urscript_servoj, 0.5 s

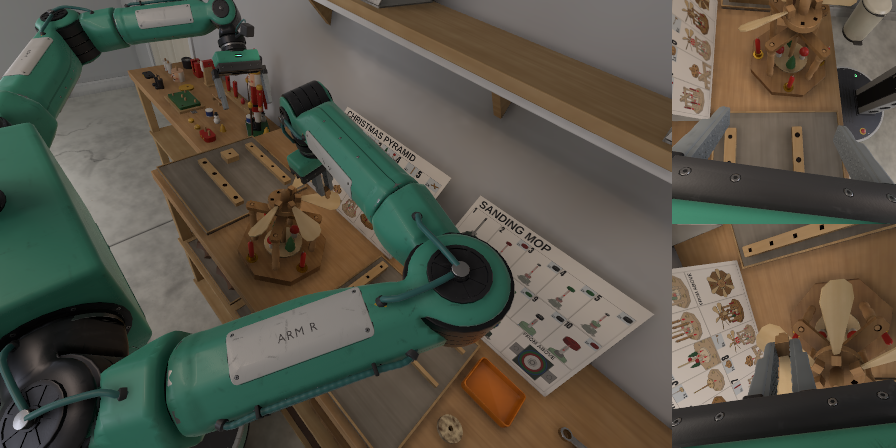R joints 112 28 -95 108 -86 90 -8, 558 -68 302, 28 -6 -96, -96 3 -29, 13. L joints 104 60 -90 91 132 -87 -65, 579 285 328, -11 -61 -79, -99 17 1, 110. Torso joints 623. Base. Camera 181 -432 773, 52 42 -74, 74 -65 14
servoj([1.9606, 0.4823, -1.6523, 1.8830, -1.5089, 1.5644, -0.1436]) # right
rq_move(225) # right
servoj([1.8117, 1.0448, -1.5643, 1.5950, 2.3062, -1.5114, -1.1259]) # left
rq_move(1) # left
set_torso([0.623])
set_base([0.000, 0.000, 0.0000])

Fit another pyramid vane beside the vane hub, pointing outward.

servoj([1.9272, 0.2551, -1.5769, 1.6550, -1.2485, 1.6017, -0.0742]) # right
rq_move(255) # right
servoj([1.8122, 1.0433, -1.5642, 1.5949, 2.3063, -1.5109, -1.1243]) # left
rq_move(0) # left
set_base([0.000, 0.000, -0.0002])
